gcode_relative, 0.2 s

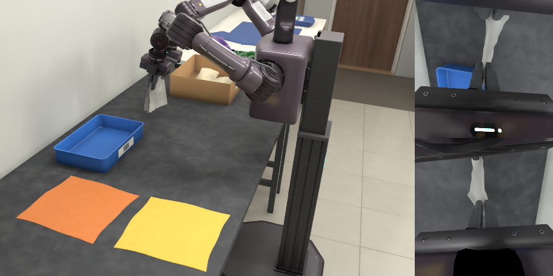R 536 -45 206, 21 10 -97, 98 0 21, 5. L 541 41 188, 21 -11 -97, -98 0 -21, 5. Base. Camera -157 1632 845, 24 -86 -45, -95 -30 6

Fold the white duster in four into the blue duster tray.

T1 G91 G1 X0.0 Y0.0 Z0.0 A0.0 B0.0 C0.0 S4.1
T2 G91 G1 X0.3 Y-0.2 Z0.1 A0.0 B0.0 C0.0 S5.8
M100 (base) 5.4 54.4 -0.2
